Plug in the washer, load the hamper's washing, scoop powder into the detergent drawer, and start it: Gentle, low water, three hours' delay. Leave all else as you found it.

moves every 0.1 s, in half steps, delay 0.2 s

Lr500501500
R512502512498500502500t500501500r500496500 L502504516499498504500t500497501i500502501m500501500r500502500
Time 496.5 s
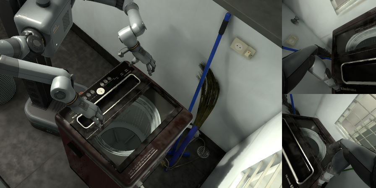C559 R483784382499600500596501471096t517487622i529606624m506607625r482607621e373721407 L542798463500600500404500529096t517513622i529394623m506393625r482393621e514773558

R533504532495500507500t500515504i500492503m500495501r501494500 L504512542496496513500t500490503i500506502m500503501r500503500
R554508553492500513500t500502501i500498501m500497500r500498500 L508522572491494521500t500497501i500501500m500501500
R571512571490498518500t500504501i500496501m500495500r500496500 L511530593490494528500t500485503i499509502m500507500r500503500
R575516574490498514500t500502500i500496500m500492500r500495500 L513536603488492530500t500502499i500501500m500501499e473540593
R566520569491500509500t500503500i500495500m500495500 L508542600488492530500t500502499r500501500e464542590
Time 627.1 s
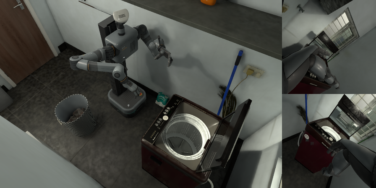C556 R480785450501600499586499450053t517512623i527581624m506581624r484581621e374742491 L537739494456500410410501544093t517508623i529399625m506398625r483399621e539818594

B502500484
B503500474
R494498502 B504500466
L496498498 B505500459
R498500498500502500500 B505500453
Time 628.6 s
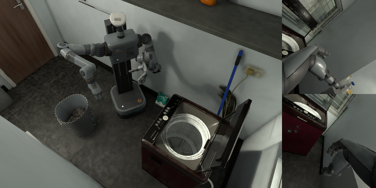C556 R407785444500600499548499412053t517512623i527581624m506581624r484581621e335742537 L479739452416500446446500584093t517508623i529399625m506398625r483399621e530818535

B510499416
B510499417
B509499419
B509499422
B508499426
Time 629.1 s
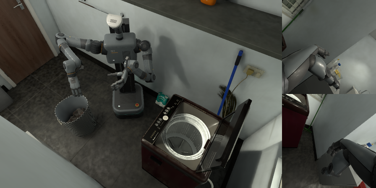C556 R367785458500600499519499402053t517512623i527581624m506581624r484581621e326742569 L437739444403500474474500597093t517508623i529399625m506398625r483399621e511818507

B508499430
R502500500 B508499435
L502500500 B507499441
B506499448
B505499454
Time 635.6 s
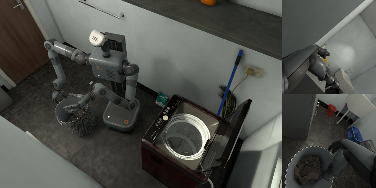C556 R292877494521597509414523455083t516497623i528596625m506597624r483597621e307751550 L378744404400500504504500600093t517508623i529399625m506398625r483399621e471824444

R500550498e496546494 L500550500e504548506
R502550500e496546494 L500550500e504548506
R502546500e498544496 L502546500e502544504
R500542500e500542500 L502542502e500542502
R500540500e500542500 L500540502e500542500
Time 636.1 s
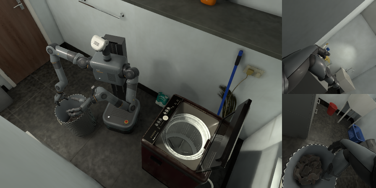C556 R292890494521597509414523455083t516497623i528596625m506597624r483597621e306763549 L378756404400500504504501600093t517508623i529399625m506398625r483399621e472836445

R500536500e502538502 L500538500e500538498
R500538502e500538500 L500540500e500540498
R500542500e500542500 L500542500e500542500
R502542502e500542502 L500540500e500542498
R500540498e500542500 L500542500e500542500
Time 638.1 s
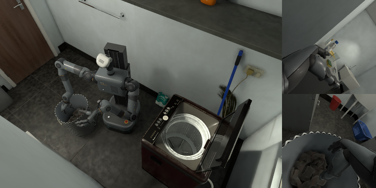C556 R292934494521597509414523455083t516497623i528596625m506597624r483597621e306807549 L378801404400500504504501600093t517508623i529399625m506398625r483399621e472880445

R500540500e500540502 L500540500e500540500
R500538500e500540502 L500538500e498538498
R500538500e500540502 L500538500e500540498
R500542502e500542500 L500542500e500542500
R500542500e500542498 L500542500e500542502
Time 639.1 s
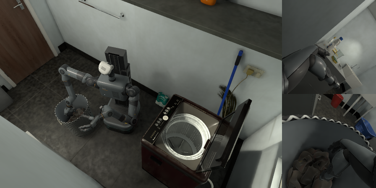C556 R292956495521597509414523455083t516497623i528596625m506597624r483597621e306829550 L379823404400500504504500600093t517508623i529399625m506398625r483399621e472902445

R500516500e502520504 L500516500e498520496
R500510500e500510500 L500508500e500510498
hold
hold
R500500500 L502502500
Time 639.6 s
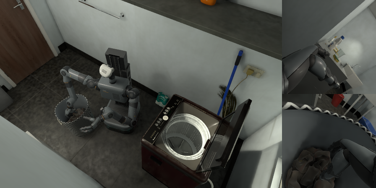C556 R292961495521597509414523455083t516497623i528596625m506597624r483597621e307834551 L378827404400500504504501600093t517508623i529399625m506398625r483399621e471906444

hold
hold
R498524498504500500500
R496550494508502498500
R494574494510502496500
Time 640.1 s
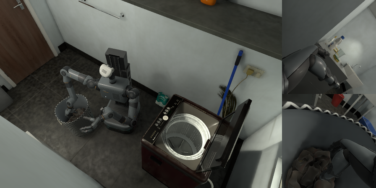C556 R292962494521597510414524455083t516497623i528596625m506597624r483597621e306835549 L379827404400500504504501600093t517508623i529399625m506398625r483399621e471907444

R490588496510502494500
R490594498508500494500
R490594500506500496500e486570436
R492594504504502496500e492572448 Le498502500
R494592506504502498500
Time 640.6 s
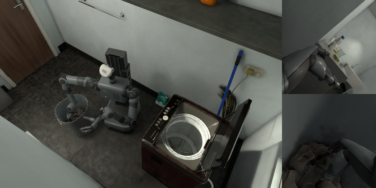C556 R290986494527595518415532458083t516497623i528596625m506597624r483597621e300851533 L379828404400500504504501600093t517508623i529399625m506398625r483399621e471907444

R498594514502502500500
R500592514
R505592518498504502500
R511590520496506504500
R513580520496504508500e531586529
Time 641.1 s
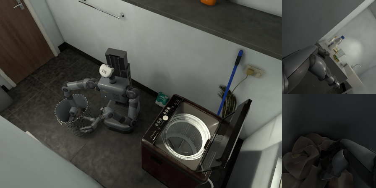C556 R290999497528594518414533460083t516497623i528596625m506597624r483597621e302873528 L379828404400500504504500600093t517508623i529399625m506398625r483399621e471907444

R511566518496504508500e533574533
R511552516496504508500e531558527
R510538512e527544523
R506522506t501499500
R502508502500500502500
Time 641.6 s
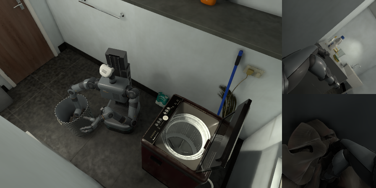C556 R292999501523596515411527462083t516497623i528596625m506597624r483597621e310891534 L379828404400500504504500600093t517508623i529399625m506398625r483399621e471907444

hold
hold
Rr500499500
Rm500500501
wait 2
Rt500504500i500497500m500498500r500496500
Rt500506500i499495500m500496499r501494500
Ri499495500
Rt499506500i499495500m500495500r501494500
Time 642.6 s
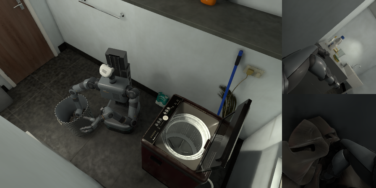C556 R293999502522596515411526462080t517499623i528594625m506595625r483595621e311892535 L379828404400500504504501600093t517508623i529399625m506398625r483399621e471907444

Rt499506500i499495500m500495500r501494500
Rt500506500i499495500m500495500r501494500
Rt500505500i500495500m500495500r501494500
Rt500505500i500495500m500495500r501494500
Rt500505500i500495500m500495500r501495501
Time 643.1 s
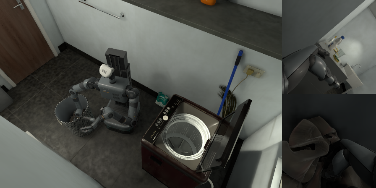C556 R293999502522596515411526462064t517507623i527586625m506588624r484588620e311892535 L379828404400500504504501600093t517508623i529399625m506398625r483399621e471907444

Rt500505500i500495500m500495500r501495501
Rt500505500i500495500m500495500r500495500
Rt500505500i500495500m500495500r500495500
Ri500495500m500495500r500495500
Rt501504500i500495500m500495500r500495500
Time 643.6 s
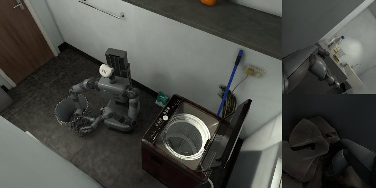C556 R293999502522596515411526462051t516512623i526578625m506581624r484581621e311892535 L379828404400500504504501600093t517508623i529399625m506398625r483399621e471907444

Rt501504500i500495500m500495500r500495500
Rt500504500i500495500m500495500r500495500
Rt500504500i500495500m500495500r500495500
Rt500505500i500495500m500495500r500495500
Ri500495500m500495500r500495500
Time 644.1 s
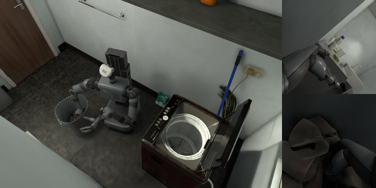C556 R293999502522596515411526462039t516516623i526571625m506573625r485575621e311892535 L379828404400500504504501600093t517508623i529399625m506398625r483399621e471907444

Rt500505500i500495500m500495500r500495500
Rt500505500i500495500m500495500r501494500
Rt501506500i499495500m500495500r501494500
Rt501506500i499494500m500494500r501494500
Rt501506500i499494500m500494500r501494499
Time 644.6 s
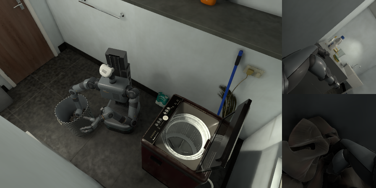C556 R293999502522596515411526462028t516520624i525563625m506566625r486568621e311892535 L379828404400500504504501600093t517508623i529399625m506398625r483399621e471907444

Rt500507500i499494500m500494500r501493499
Rt500507499i499493499m500494499r501494499
Rt500508499i499492499m500494499r500494500
Rt500503499i499492499m500494499r500495500
Ri499492499m500494500r501494500
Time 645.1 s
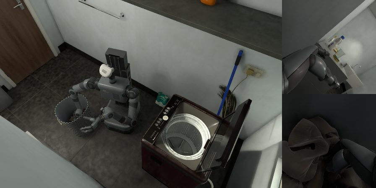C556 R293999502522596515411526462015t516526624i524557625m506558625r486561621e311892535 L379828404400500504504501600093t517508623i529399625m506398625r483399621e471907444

Rm500494500r501494499
Rm500494500r501494499
Rt501511498i500495498m500497498r501492499
Rt503528492i499486494m500493496
Rt506542482i498478488m500490493
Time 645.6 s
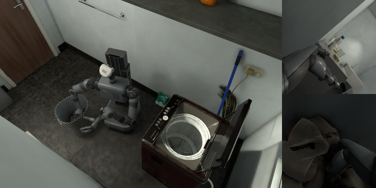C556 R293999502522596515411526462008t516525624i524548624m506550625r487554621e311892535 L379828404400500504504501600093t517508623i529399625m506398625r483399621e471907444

Rt507545478i498477486m500488493
Rr501492496
Rt507543478m500487493
Rt507543478
Rm500486492
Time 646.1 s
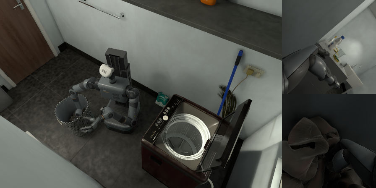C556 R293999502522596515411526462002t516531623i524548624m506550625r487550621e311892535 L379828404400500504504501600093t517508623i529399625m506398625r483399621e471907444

hold
Rm500485492
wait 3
Rt507543478
hold
hold
R500484500500502500500
R500464498502504502500
R500438500504506502500
R502418504506508502500
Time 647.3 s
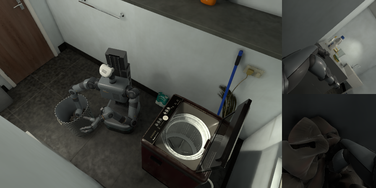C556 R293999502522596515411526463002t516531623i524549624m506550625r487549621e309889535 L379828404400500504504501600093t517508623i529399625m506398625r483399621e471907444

R500404506506508504500
R500398506508510504500e474410509
R500396506510512504500e480404507
R500396504510512504500e488410510
R498396502510512502500e495412518
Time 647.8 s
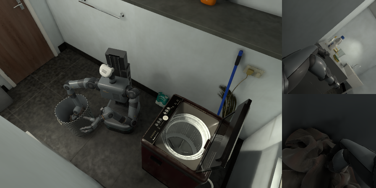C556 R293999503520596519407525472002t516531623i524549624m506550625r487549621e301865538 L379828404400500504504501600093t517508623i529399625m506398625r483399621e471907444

R498396500508512502500e503416520
R498396492508512504500
R496398486510512504500
R495398480510512504500 L500500500
R495398476510512504500
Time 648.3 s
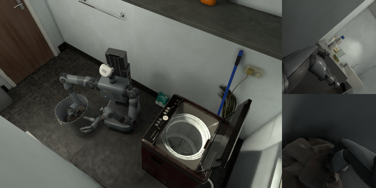C556 R292974502519595524404523484002t516531623i524549624m506550625r487549621e302844543 L379828404400500504504501600093t517508623i529399625m506398625r483399621e471906444

R497400470510512504500
R497402466512514506500
R497404462514514508500
R497404458516514507500
R497404458514514506500
